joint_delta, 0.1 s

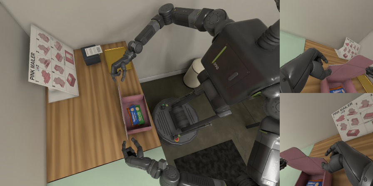R joints 40 62 -60 100 93 -7 48, 524 -191 986, 20 90 -38, 98 -22 0, 14, tips 15 27 124, 15 67 125, 7 44 74, -10 40 66, -21 39 59. L joints 42 51 -54 89 116 -21 19, 553 157 987, 6 -93 -38, -100 -6 0, 13, tips 15 -27 124, 15 -66 126, 7 -44 75, -10 -40 66, -22 -39 60. Torso joints 359. Base. Camera 561 227 1665, -17 -40 -90, -96 29 6

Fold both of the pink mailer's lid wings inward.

R482467520498324489654499t500500500i500500500m500500499r500500500l500500500 L513487468505467531534501t500500500i500500500m500500500r500500501l501500500 B500500500
